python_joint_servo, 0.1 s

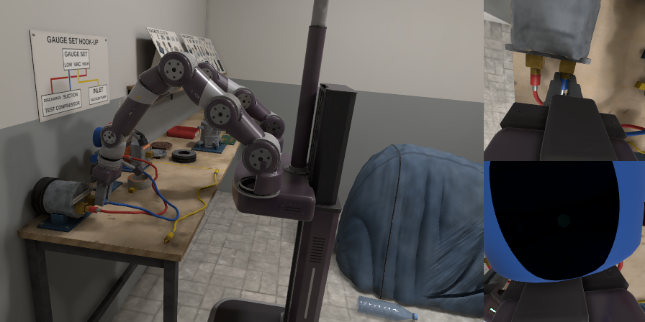R joints -24 51 -3 75 -11 41 31, 597 19 919, 30 0 -95, 0 -100 0, 17. L joints 1 47 -8 105 0 22 -2, 543 200 867, 23 0 -97, -1 -100 0, 17. Torso joints 653. Base. Camera 26 1092 1347, 9 -94 -32, -99 -13 8
right.servo_j([-0.417, 0.897, -0.047, 1.302, -0.187, 0.717, 0.538])
right.gripper.move(0.017)
left.servo_j([0.022, 0.819, -0.136, 1.839, 0.003, 0.384, -0.032])
left.gripper.move(0.017)
torso.move(0.653)
base.move(0.000, 0.000, 0.000)

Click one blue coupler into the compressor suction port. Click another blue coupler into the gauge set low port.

right.servo_j([-0.418, 0.895, -0.046, 1.305, -0.187, 0.717, 0.540])
right.gripper.move(0.031)
left.servo_j([0.021, 0.817, -0.135, 1.843, 0.009, 0.382, -0.046])
left.gripper.move(0.031)
